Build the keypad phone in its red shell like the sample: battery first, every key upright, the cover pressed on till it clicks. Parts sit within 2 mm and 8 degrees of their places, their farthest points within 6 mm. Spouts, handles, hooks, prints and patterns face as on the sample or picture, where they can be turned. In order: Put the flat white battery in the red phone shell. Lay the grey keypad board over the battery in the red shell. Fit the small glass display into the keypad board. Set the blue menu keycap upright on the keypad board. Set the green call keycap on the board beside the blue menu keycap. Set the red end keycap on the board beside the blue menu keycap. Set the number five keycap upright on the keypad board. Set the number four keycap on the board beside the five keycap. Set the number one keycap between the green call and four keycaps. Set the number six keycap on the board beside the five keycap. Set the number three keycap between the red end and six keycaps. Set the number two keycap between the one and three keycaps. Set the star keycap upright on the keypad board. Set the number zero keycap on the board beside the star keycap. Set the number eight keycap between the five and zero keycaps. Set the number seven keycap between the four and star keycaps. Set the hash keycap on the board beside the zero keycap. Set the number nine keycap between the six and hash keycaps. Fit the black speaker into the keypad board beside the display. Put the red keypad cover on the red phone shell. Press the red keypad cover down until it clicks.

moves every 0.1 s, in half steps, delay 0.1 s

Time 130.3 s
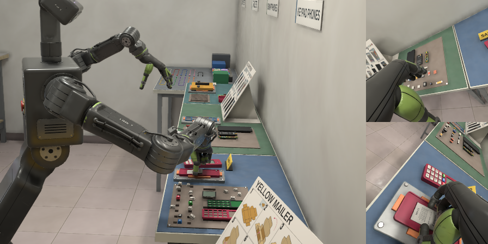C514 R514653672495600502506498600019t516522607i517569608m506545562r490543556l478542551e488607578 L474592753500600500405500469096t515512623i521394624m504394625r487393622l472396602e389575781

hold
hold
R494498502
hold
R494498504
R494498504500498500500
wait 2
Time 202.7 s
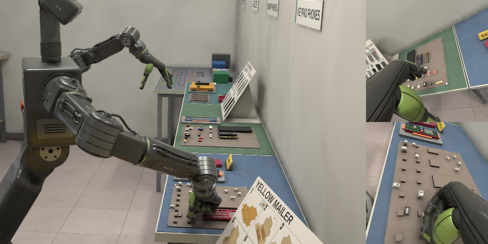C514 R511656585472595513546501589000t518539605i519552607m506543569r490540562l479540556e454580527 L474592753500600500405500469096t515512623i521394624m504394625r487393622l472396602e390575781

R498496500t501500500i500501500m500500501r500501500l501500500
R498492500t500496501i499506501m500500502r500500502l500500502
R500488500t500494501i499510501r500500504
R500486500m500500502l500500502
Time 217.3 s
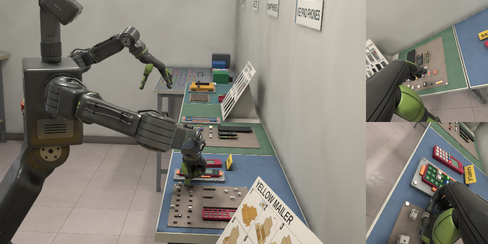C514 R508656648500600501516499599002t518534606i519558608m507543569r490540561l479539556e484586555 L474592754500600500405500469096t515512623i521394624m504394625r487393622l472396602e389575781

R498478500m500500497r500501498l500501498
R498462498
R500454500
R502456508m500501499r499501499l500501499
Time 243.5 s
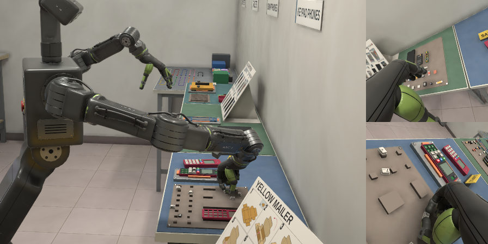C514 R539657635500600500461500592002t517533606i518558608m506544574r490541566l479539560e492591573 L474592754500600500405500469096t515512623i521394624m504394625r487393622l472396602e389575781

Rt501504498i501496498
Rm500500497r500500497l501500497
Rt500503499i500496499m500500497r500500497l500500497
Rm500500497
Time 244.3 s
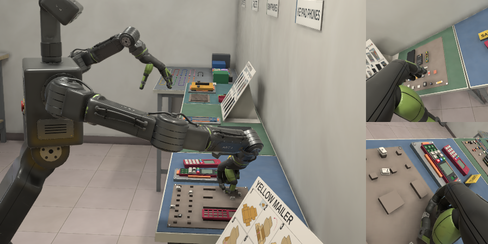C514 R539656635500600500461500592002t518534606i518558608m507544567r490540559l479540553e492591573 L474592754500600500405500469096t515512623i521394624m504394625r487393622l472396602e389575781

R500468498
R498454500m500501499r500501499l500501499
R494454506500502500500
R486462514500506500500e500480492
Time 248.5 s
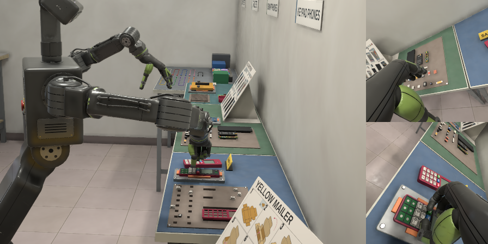C514 R512648670498600501515500599007t518531606i518563608m507544574r490540566l478540559e495578575 L474592754500600500405500469096t515512623i521394624m504394625r487393622l472396602e389575781

R477498444500562500500e473550440
R475498434498576498500e469558442
R475496428500584498500
R475496426500586498500
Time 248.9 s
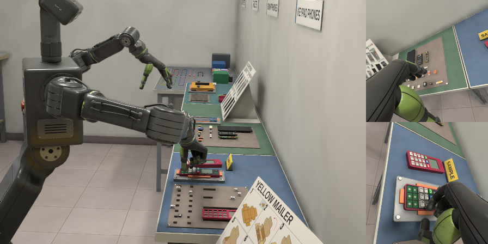C514 R507648658498600500557501582007t518531606i518563608m507544574r490540566l478539560e489585563 L474592754501600500405500469096t515512623i521394624m504394625r487393622l472396602e389575781

R473498426500586498500
R473498428500586500500
R475500436498578500500e500518506
R481506450498558500500e502512512
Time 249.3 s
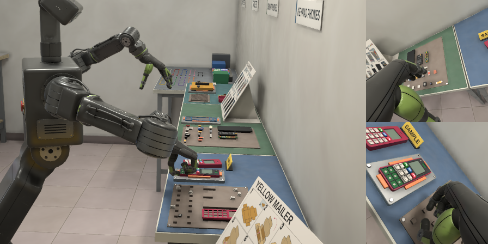C514 R502647643499600502595500533007t518531606i518563608m507544574r490540566l478539560e485591557 L474592754500600500405500469096t515512623i521394624m504394625r487393622l472396602e390575781

R488516468498536500500
R492526484498516502500
R496526494
R498514498498500500500
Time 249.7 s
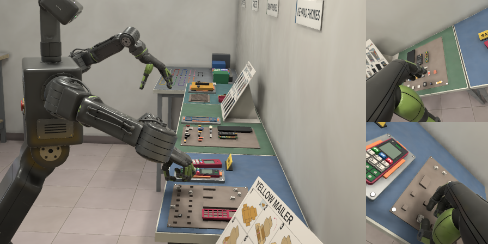C514 R499651636500600502600500503007t518531606i518563608m507544574r490540566l478539560e485594558 L474592754500600500405500469096t515512623i521394624m504394625r487393622l472396602e390575781

hold
hold
hold
hold
R500502500
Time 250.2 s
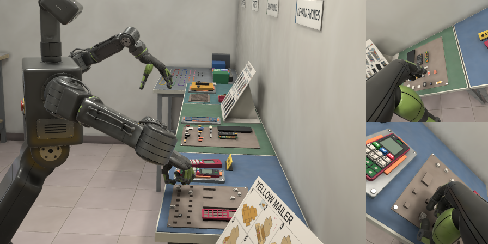C514 R499653635500600501600500502007t518531606i518563608m507544574r490540566l478539560e485595559 L474592754500600500405500469096t515512623i521394624m504394625r487393622l472396602e390575781

R500508500
R498510498
R498508498
R498504498
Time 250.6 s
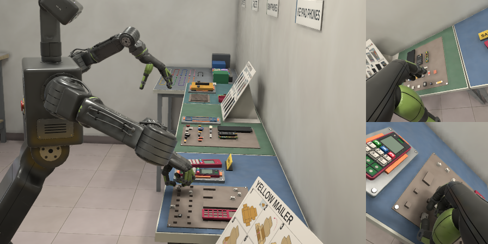C514 R500654636499600501600501503007t518531606i518563608m507544574r490540566l478539560e484596559 L474592754500600500405500469096t515512623i521394624m504394625r487393622l472396602e390575781

hold
hold
Rt500505500i501495500
hold
Ri500495500
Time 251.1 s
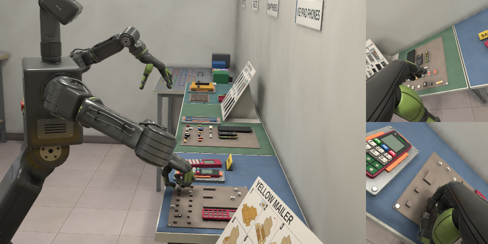C514 R499655636499600501600501503006t518532606i518562608m507544574r490540566l478539560e484596559 L474592754500600500405500469096t515512623i521394624m504394625r487393622l472396602e390575781

Ri500495500
Rt500499499i500498499
Rt500501497i501496497m500500497r500500497l501501498
Rt500502497
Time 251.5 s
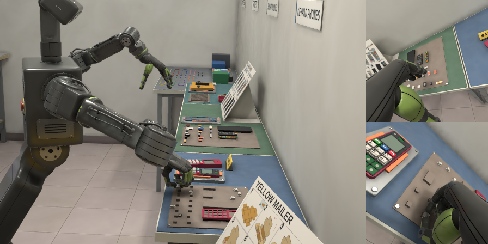C514 R499655636500600501600500503002t518534607i518558609m507544574r490540566l478539560e484596559 L474592754500600500405500469096t515512623i521394624m504394625r487393622l472396602e390575781

Rt500505498i500496498m500500497r500500497l501501497
Rt500504499m500500497r500500497
Rm500500497r500500497l500500498
Rm500500497r500500497l500500498
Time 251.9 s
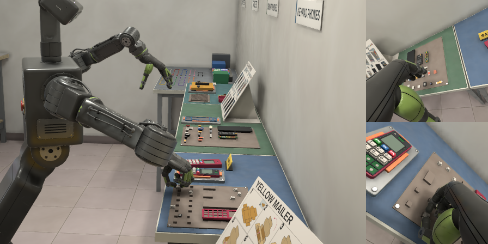C514 R499655636499600501600500503002t517534606i518558608m507544571r490540562l479540557e484596559 L474592754500600500405500469096t515512623i521394624m504394625r487393622l472396602e390575781

Ri501496498m500500497r500500497l500500498
R500490498
R500480498m500500497r500501498l500501498
R498464500
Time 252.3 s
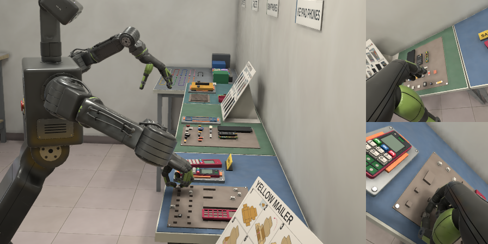C514 R500654636499600501600500503002t517534607i519558608m507544567r490540559l479540554e484596559 L474592754500600500405500469096t515512623i521394624m504394625r487393622l472396602e390575781

R498454502500496500500
R500462516500482500500m500501499r499501499l500501499
R502480536500462500500e508478504
R505492562500438500500e510482510
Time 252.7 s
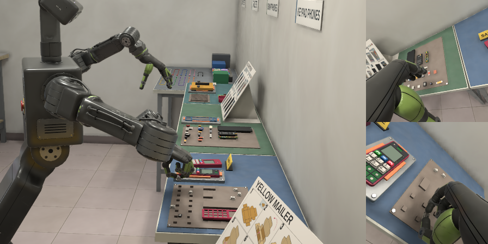C514 R500647637500600501600500508002t517534607i519558608m507544565r490541558l478541553e485593558 L474592754500600500405500469096t515512623i521394624m504394625r487393622l472396602e390575781

R507498582500418500500e512484514
R507498590500408500500e516480522
R507498590502404500500
R505498592502404500500
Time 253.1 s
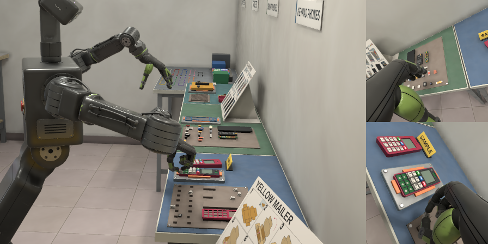C514 R501646653499600500580501559002t517534607i519558608m507545564r490542557l478542552e488588562 L474592754500600500405500469096t515512623i521394624m504394625r487393622l472396602e390575781

R505498590502406500500e529468560
R505498578504420500500e527468564
R507500562504438500500e521480560
R500516534502464500500
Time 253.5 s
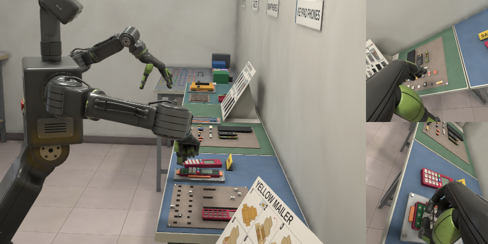C514 R503646672500600500526500596002t517534607i519558608m507545564r490542557l478542552e494582574 L474592754501600500405500469096t515512623i521394624m504394625r487393622l472396602e389575781

R498524512502484500500
R498520498
hold
hold
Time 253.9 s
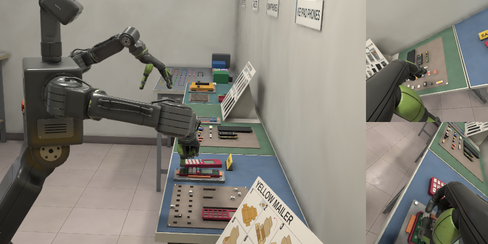C514 R503650677499600501509499600002t517534607i519558608m507545564r490542557l478542552e495584579 L474592754500600500405500469096t515512623i521394624m504394625r487393622l472396602e389575781

hold
hold
R498500498
R498504498498502500500
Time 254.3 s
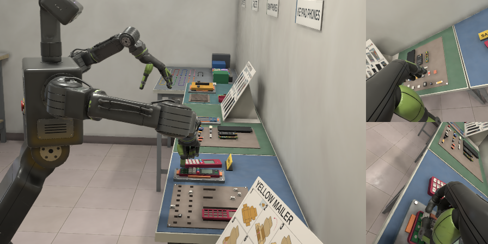C514 R503650677499600501510499600002t517534607i519558608m507545564r490542557l478542552e495584579 L474592754501600500405500469096t515512623i521394624m504394625r487393622l472396602e389575781

R498508498496502500500
R496510498494502500500
R496508498
R498504500496500500500
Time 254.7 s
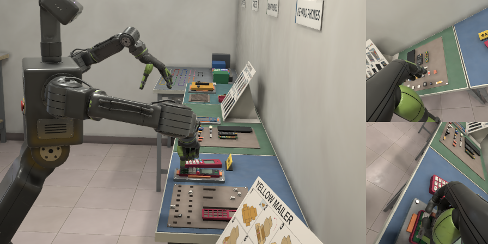C514 R503652677499600498511502599002t517534607i519558608m507545564r490542557l478542552e495584581 L474592754500600500405500469096t515512623i521394624m504394625r487393622l472396602e389575781

hold
R498498498i500497499
Rt500501500i500499500
Rt500499500i500501500
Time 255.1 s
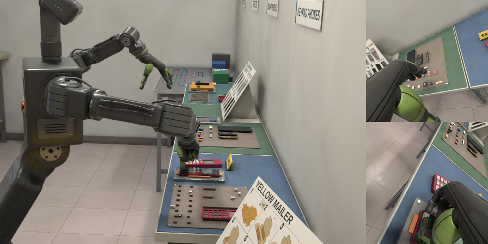C514 R503652677499600496511504599002t517534607i519558608m507545564r490542557l478542552e496584582 L474592754500600500405500469096t515512623i521394624m504394625r487393622l472396602e389575781

Rt500496501i500503500
Ri500504500
Rt500499500i499504500m500499504r500500502l500499502
Rm500500506r500500504l501498505
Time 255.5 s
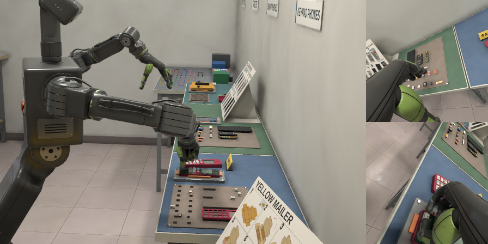C514 R503652677499600497511504599007t517531607i518560608m507545564r490542557l478542552e496584582 L474592754500600500405500469096t515512623i521394624m504394625r487393622l472396602e389575781

Rm500500506r500499503
Rm499500506r501497504l500500503
Rr500498504l500500502
Rm500499503r500499503l500500502
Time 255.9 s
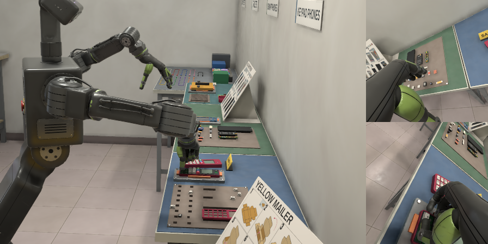C514 R503652677499600497511504599007t517531607i518563608m507544571r490540561l479540557e496584582 L474592754500600500405500469096t515512623i521394624m504394625r487393622l472396602e389575781

R500496498t500501499i500499499m500500502r500501503l501499502
R498484498t500501500i500499500
R500472496500502500500
R508474488502510500500i500499500
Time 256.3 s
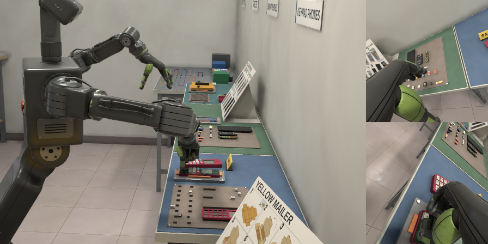C514 R503651677499600497511504599006t517532606i518562608m506543574r490540565l479539559e496584582 L474592754500600500405500469096t515512623i521394624m504394625r487393622l472396602e389575781

R518484476502522500500
R539492453500544500500
R561496433500566498500
R573498421502580498500e483500448
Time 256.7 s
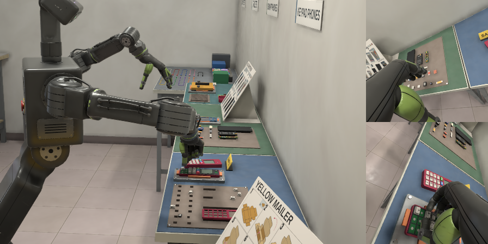C514 R507648672498600497528503596005t517532607i518562608m506544574r490540566l479539559e495582576 L474592754500600500405500469096t515512623i521394624m504394625r487393622l472396602e389575781

R575498417502586498500e483506456
R577496417502588498500e486510466
R579498417502588498500e490508478
R579498417500588498500e496504492
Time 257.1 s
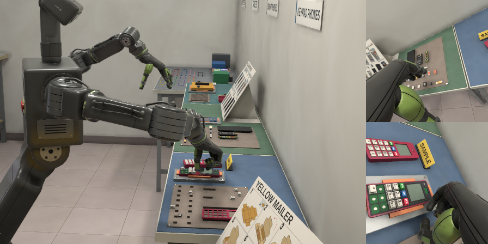C514 R524647655498600500579502562005t517532607i518562608m506544574r490540566l479539559e491583566 L474592753500600500405500469096t515512623i521394624m504394625r487393622l472396602e390575781

R577498417500588498500e500504502
R575498419500586498500e504504510
R569502425500578498500e506506516
R549514445500558498500
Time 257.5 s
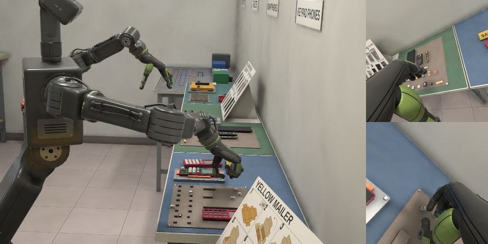C514 R541648638499600502600501502005t517532607i518562608m506544574r490540566l479539559e490584565 L474592754500600500405500469096t515512623i521394624m504394625r487393622l472396602e389575781

R528526468498536498500
R510532486498516500500
R502524496
R498514500
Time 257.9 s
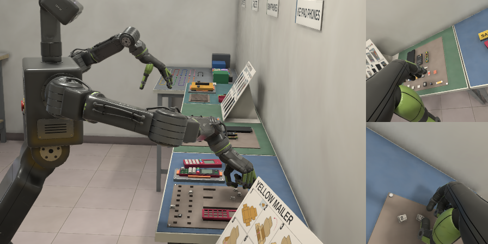C514 R549653629500600501596501472005t517532607i518562608m506544574r490540566l479539559e491587568 L474592754500600500405500469096t515512623i521394624m504394625r487393622l472396602e389575781

hold
R498498498
hold
hold
hold
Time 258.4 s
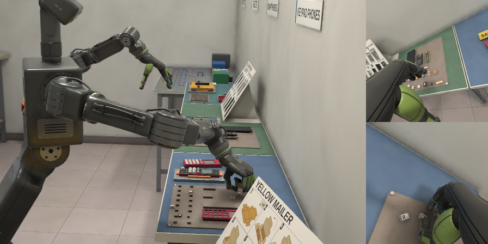C514 R549654629500600501596500472005t517532607i518562608m506544574r490540566l479539559e491588569 L474592754500600500405500469096t515512623i521394624m504394625r487393622l472396602e389575781

R498502500
R498506500
R498508500
R498508498
hold
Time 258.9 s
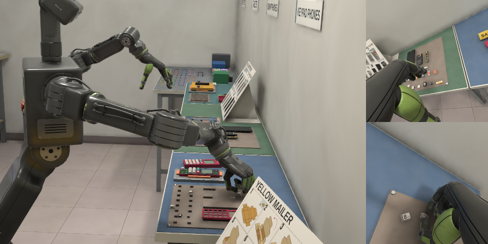C514 R549656630500600501596501472005t517532607i518562608m506544574r490540566l479539559e491588569 L474592754500600500405500469096t515512623i521394624m504394625r487393622l472396602e389575781

hold
Rt500504500i501495500
hold
Ri500495500
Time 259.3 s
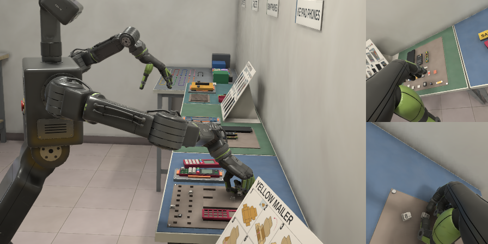C514 R549657630500600501596501472004t517533607i518561608m506544574r490540566l479539559e491589569 L474592754500600500405500469096t515512623i521394624m504394625r487393622l472396602e389575781

Rt500502500i500495500
Ri500495500
Rt500498499i500499499
Rt501501498i501498498m500500499r500500499l500500499
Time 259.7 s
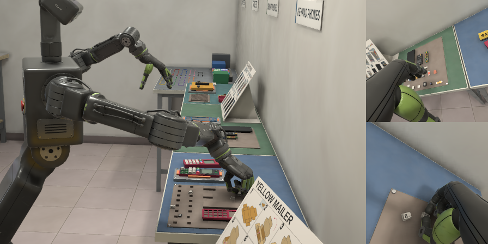C514 R549657630500600501596500472000t517536607i518556609m506544574r490540566l479539559e491589569 L474592754500600500405500469096t515512623i521394624m504394625r487393622l472396602e389575781

Rt501502497i501497497m500500497r500500497l500500497
Rt501504498i501496498
Rt500504498m500500497r500500497
Rm500500497r500500497l501501498
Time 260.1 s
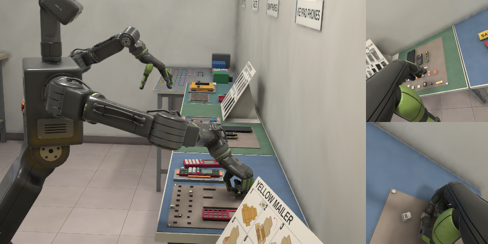C514 R549657630500600501596501472000t518535606i519555607m506544572r490540563l479539557e491589569 L474592754500600500405500469096t515512623i521394624m504394625r487393622l472396602e389575781

Rm500500497l501501498
Rm500500497r500500497l500501498
hold
R500492498m500500497r500501498l500500498
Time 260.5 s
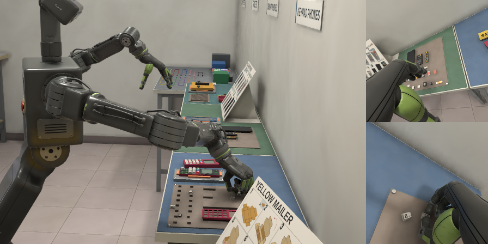C514 R549657630500600501596501472000t518535606i519555608m506544568r490540560l479540554e491589569 L474592754500600500405500469096t515512623i521394624m504394625r487393622l472396602e389575781

R500484498
R498466500
R498454500m500501498r499501499l500501499
R494454502502494500500
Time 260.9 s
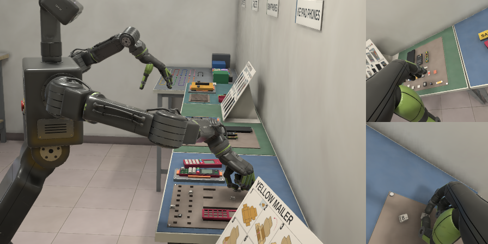C514 R549652630500600501596500472000t518535606i519555608m506544566r491541559l479540553e491588568 L474592754500600500405500469096t515512623i521394624m504394625r487393622l472396602e389575781

R488464508502480500500e498476486
R478478518500456500500
R466492528498432500500
R458498535500416502500
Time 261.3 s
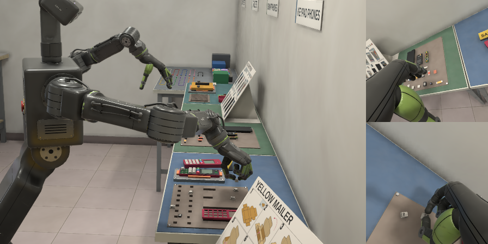C514 R545646634500600501600500503000t518535606i519555608m506545564r490541558l478541552e489583563 L474592754500600500405500469096t515512623i521394624m504394625r487393622l472396602e390575781

R455500539500410502500
R455500541502408500500e490490480
R455500541502408502500e496484490
R457498539500412502500e502486502
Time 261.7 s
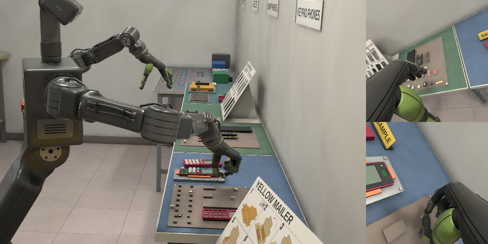C514 R536646641499600500581501558000t518535606i519555608m506545564r490541558l478541552e487582558 L474592753501600500405500469096t515512623i521394624m504394625r487393622l472396602e390575781

R459498537500416500500e508490514
R460498535502418500500e510494518
R460498535502418502500e514512528
R459498537500418502500
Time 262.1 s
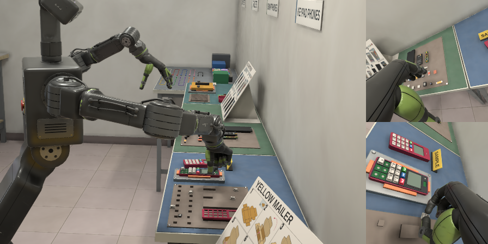C514 R528646649499600500533501595000t518535606i519555608m506545564r490541558l478541552e488579560 L474592754500600500405500469096t515512623i521394624m504394625r487393622l472396602e389575781

R455496539502412500500
R453498541502408500500
R453498541502406500500e525524580
R453498541502406500500e523516588
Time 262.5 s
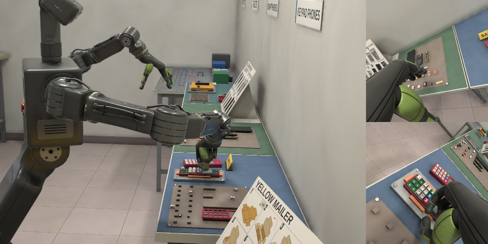C514 R518646658500600500468500595000t518535606i519555608m506545564r490541558l478541552e492585570 L474592753500600500405500469096t515512623i521394624m504394625r487393622l472396602e390575781

R453496541500408500500e519510596
R453498541500406500500e515506606
R455496539500406500500e510500612
R458498535500416500500e501502604
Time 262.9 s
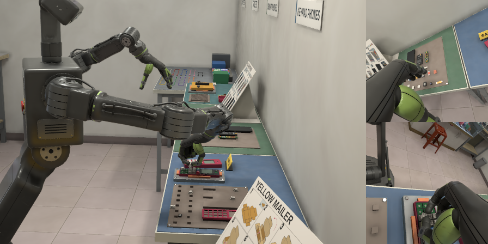C514 R509646667500600500415500552000t518535606i519555608m506545564r490541558l478541552e496588590 L474592754500600500405500469096t515512623i521394624m504394625r487393622l472396602e389575781

R466500528500432500500e495500584
R476510516500454500500e493504556
R488520504500478500500e494510532
R496524498e496512516
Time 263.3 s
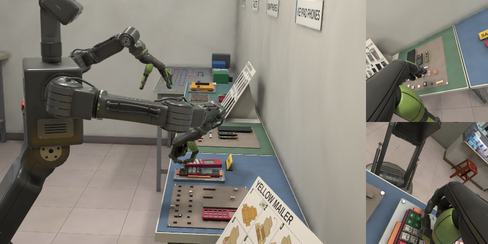C514 R502647673500600500401500511000t518535606i519555608m506545564r490541558l478541552e496588607 L474592754500600500405500469096t515512623i521394624m504394625r487393622l472396602e390575781

R500514496
hold
hold
hold
R498498498
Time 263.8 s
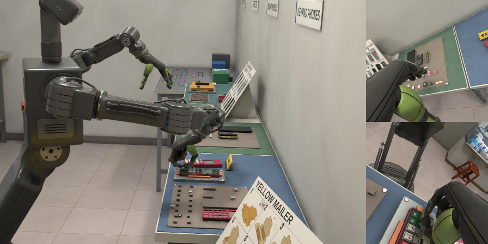C514 R502650673500600500401500510000t518535606i519555608m506545564r490541558l478541552e496589609 L474592754501600500405500469096t515512623i521394624m504394625r487393622l472396602e390575781

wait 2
R498502498498502500500
R498506498496502498500
R498510498494504498500
R498510498494504498500
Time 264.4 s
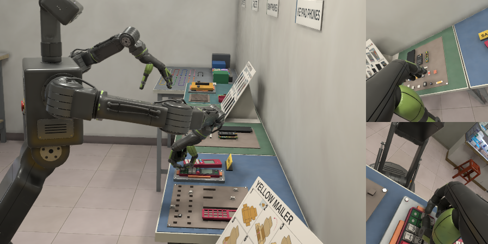C514 R502651673501600498401501511000t518535606i519555608m506545564r490541558l478541552e496590609 L474592754500600500405500469096t515512623i521394624m504394625r487393622l472396602e390575781

hold
Rt501503499r500501499
Rt500501500i500499500r500501500
Rt500499500i500501500r500499500
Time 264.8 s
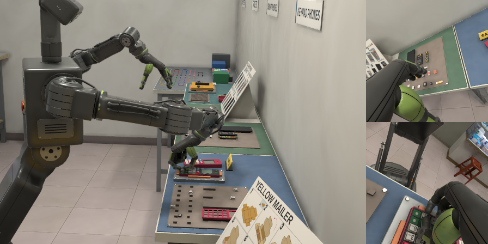C514 R502653673501600496401502513000t518535606i519555608m506545564r490542557l478541552e495590610 L474592754500600500405500469096t515512623i521394624m504394625r487393622l472396602e390575781

R498498498t500497500i500504500r500499500
hold
Rt500499500i499504500m500499504r500500502l500499502
Ri499503500m500499507
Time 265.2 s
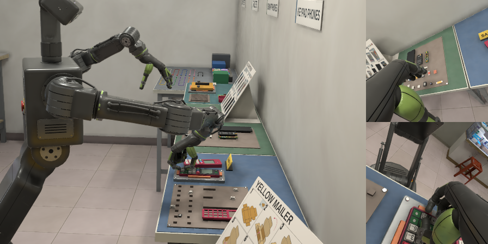C514 R502653673501600496401502513004t518532606i519558608m506545564r490541558l478541552e495590610 L474592754500600500405500469096t515512623i521394624m504394625r487393622l472396602e390575781

Rt500501500m500499507r500499506l501497504
Rm500500506
Rm500500503r500500504l501498503
Rm500500502r500500502l500500502
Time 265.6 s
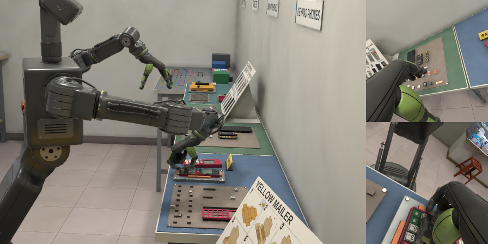C514 R502653673501600496401502513004t518533606i518561608m506543572r490540563l479538556e495590610 L474592754500600500405500469096t515512623i521394624m504394625r487393622l472396602e390575781

R498496498t500498500i500502500m500500501r500500502
R498484498m500500501r500500502l500500501
R500470496498502500500t500498500l500500501
R510472488500508500500
R524484480502516500500l500501501
